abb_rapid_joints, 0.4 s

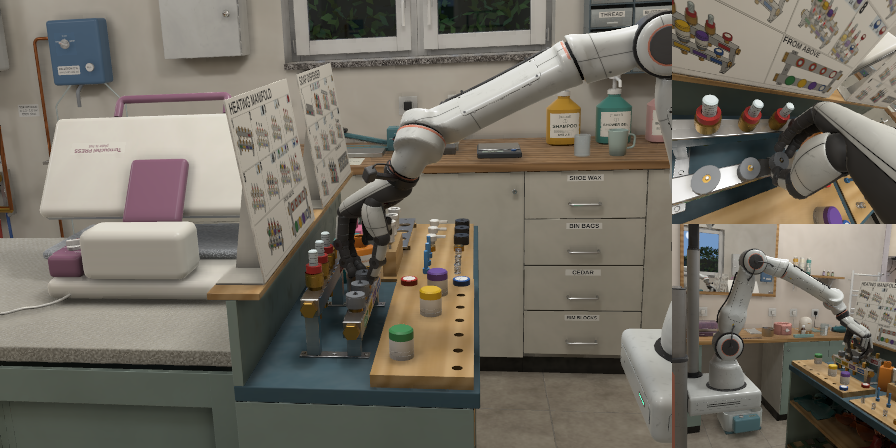R joints 3 9 106 -42 44 46, 660 -83 971, 1 5 -100, 77 -64 -3, 25, tips 21 45 175, 34 90 177, 8 92 176, -14 58 90, -30 56 81. Torso joints 441. Base. Camera 450 1349 1435, 17 -95 -25, -98 -17 -5
MoveAbsJ [3.3,9.0,106.3,-42.2,43.9,46.3], vmax, fine, tool0;
g_MoveTo 24.9;
Set_thumb [21.5,44.7,175.2];
Set_index [33.8,90.3,177.4];
Set_middle [8.4,91.6,176.4];
Set_ring [-13.8,57.5,90.2];
Set_little [-30.3,55.9,81.4];
Set_torso [441.5];
Set_base [0.0,0.0,0.0];

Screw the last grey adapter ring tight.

MoveAbsJ [-3.1,16.2,97.3,-59.4,70.7,76.3], vmax, fine, tool0;
g_MoveTo 9.3;
Set_thumb [23.6,65.3,169.2];
Set_index [32.1,78.3,174.3];
Set_middle [8.0,81.7,173.5];
Set_ring [-13.7,58.6,84.4];
Set_little [-29.8,57.5,75.9];
Set_base [0.0,-0.1,0.0];
